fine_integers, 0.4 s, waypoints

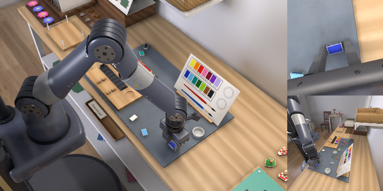R 414 -304 24, 1 0 -100, 4 -100 0, 38. Base. Camera -35 -754 1056, 37 53 -76, 81 -59 -1
41430,-30430,2449,-31408,-646,-116,3786,0,0,0

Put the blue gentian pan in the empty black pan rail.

41360,-30306,2958,-31398,-519,-86,2486,0,7,3
